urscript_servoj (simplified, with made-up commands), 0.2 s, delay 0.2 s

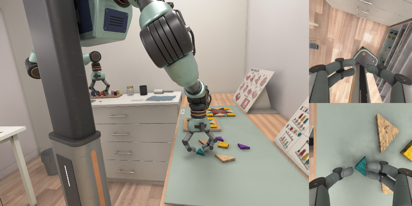R joints -42 34 105 29 -61 60, 174 -390 19, -1 0 -100, 64 -77 0, 29, tips 0 -23 130, 12 23 130, -12 22 130. L joints -24 39 134 36 -101 152, 287 315 211, 1 0 -100, 58 -81 1, 22, tips 0 20 130, 12 -19 131, -12 -19 130. Torso joints 919. Base. Camera -446 -623 390, 80 56 -24, 56 -83 -8
right: servoj([-0.7330, 0.5958, 1.8265, 0.4977, -1.0624, 1.0439])
right: rq_move(197)
right: set_thumb([0.000, -0.023, 0.130])
right: set_index([0.012, 0.023, 0.130])
right: set_middle([-0.012, 0.022, 0.130])
left: servoj([-0.4219, 0.6776, 2.3304, 0.6225, -1.7569, 2.6447])
left: rq_move(211)
left: set_thumb([0.000, 0.020, 0.130])
left: set_index([0.012, -0.019, 0.131])
left: set_middle([-0.012, -0.019, 0.130])
set_torso([0.919])
set_base([0.000, 0.000, 0.0000])

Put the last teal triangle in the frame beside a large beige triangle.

right: servoj([-0.7230, 0.5799, 1.8094, 0.4902, -1.0585, 1.0295])
right: rq_move(224)
right: set_thumb([0.000, -0.017, 0.130])
right: set_index([0.012, 0.015, 0.130])
right: set_middle([-0.012, 0.015, 0.130])
left: set_index([0.012, -0.018, 0.131])
left: set_middle([-0.012, -0.018, 0.130])
set_base([0.000, 0.000, 0.0001])
